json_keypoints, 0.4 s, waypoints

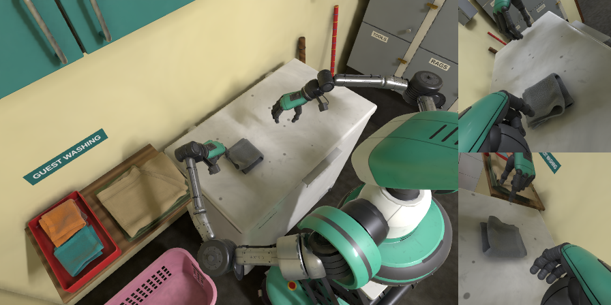R 511 -102 1001, 5 6 -100, 59 80 8, 50, tips 15 14 124, 21 79 125, 4 79 125, -13 80 122, -28 81 109. L 532 215 960, 0 -4 -100, -21 98 -4, 53, tips 16 0 126, 15 -93 127, 6 -44 73, -10 -40 65, -21 -39 59. Base. Camera 11 512 1906, 47 -31 -83, -60 -80 -4
{"right": {"points": [505.5, -108.8, 1120.4, 490.7, -129.6, 998.1, 532.0, -73.8, 1003.4], "thumb": [14.8, 14.4, 124.2], "index": [21.2, 79.0, 125.2], "middle": [3.6, 78.9, 125.4], "ring": [-12.7, 79.6, 121.9], "little": [-27.9, 81.4, 109.3]}, "left": {"points": [532.4, 220.5, 1080.1, 524.7, 250.9, 958.7, 539.8, 179.8, 961.7], "thumb": [15.5, -0.4, 125.9], "index": [15.4, -92.8, 126.8], "middle": [6.0, -43.6, 73.3], "ring": [-9.8, -39.8, 65.4], "little": [-21.3, -38.9, 58.8]}, "base": [0.0, 0.0, 0.000]}

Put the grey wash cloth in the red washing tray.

{"right": {"points": [505.6, -109.1, 1120.4, 490.6, -129.8, 998.0, 532.0, -73.9, 1003.4], "thumb": [15.0, 14.3, 124.2], "index": [21.2, 79.2, 125.2], "middle": [3.7, 78.3, 125.3], "ring": [-12.7, 79.8, 121.9], "little": [-27.8, 81.8, 109.3]}, "left": {"points": [537.8, 171.8, 1055.3, 533.0, 202.7, 934.0, 542.1, 131.5, 936.8], "thumb": [15.0, -1.4, 124.8], "index": [14.9, -90.8, 125.7], "middle": [6.0, -43.5, 73.5], "ring": [-9.8, -39.8, 66.4], "little": [-21.0, -38.8, 59.0]}, "base": [-0.1, 0.0, 0.000]}
